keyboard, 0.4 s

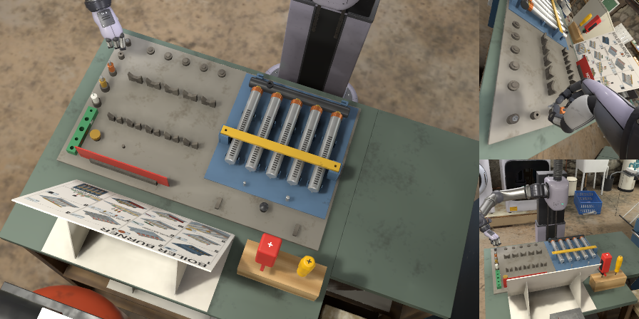R -282 1263 856, 0 100 -1, 43 -1 -90, 0, tips 15 31 91, 15 47 92, 5 38 53, -8 35 48. Base. Camera 1344, 2 92 39, 100 -3 0

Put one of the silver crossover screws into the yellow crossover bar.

> d52 r16 s31 ring 0 1 -1
